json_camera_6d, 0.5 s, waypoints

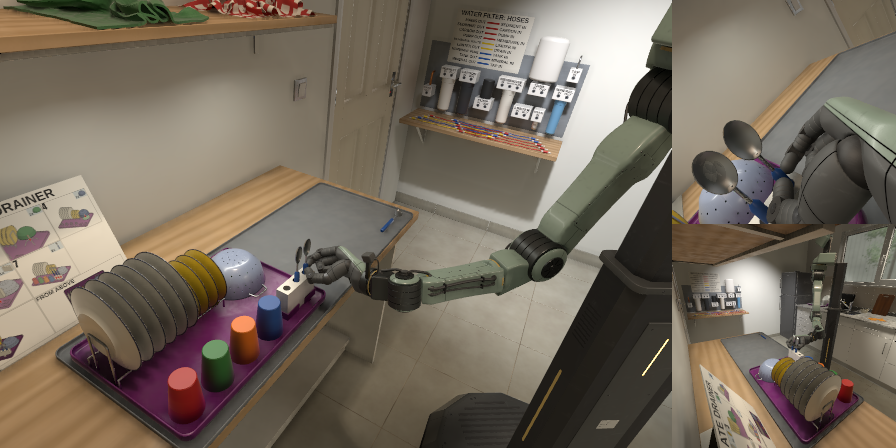R -77 111 1018, -97 19 15, 3 -50 86, 0, tips 22 42 129, 24 68 131, 8 53 81, -13 50 72. Base. Camera 726, 9 -85 -52
{"arm": {"position": [-0.077, 0.111, 1.018], "rotation": [-0.239, -0.843, -0.482, 0.031, -0.503, 0.864], "gripper": 0.000, "thumb": [0.022, 0.042, 0.129], "index": [0.024, 0.068, 0.131], "middle": [0.008, 0.053, 0.081], "ring": [-0.013, 0.050, 0.072]}, "base": [0.000, 0.000, 0.000]}

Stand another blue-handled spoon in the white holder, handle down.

{"arm": {"position": [-0.077, 0.112, 1.019], "rotation": [-0.240, -0.843, -0.482, 0.031, -0.502, 0.864], "gripper": 0.000, "thumb": [0.022, 0.043, 0.129], "index": [0.025, 0.067, 0.130], "middle": [0.008, 0.053, 0.082], "ring": [-0.013, 0.050, 0.072]}, "base": [0.000, 0.000, 0.000]}
